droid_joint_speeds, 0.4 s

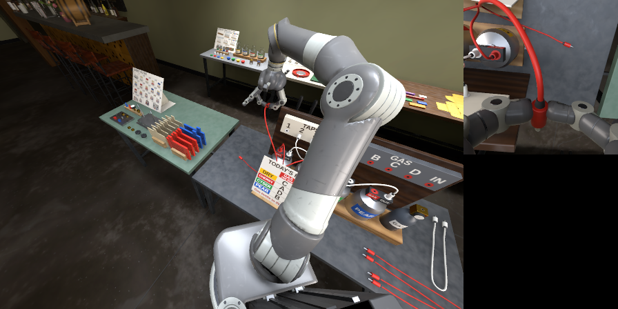R joints 49 31 52 75 -57 103 -79, 627 -155 1236, 1 0 -100, 66 75 0, 11, tips 0 -19 157, 30 108 170, 0 15 159, -30 100 174. Torso joints 804. Base. Camera 15 141 1668, 62 -12 -77, -19 -98 0

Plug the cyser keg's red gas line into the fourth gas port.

[-0.09, -0.08, -0.17, 0.00, 0.09, 0.01, 0.98, 1.00, 0.000, 0.000, 0.000, 0.000, 0.000, 0.000, 0.000, 0.000, 0.000, 0.000, 0.000, 0.000, 0.002, 0.000, 0.000, 0.000]
